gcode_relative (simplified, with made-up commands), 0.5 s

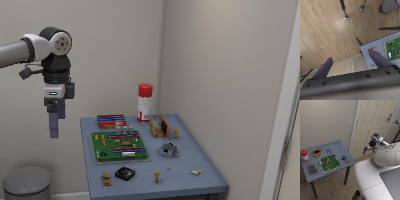R 508 -145 290, 0 0 -100, 0 100 0, 110. Base. Camera 668 -1067 725, 8 93 -36, 100 -7 6

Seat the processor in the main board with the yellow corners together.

M100 (base) 52.7 -3.5 12.1
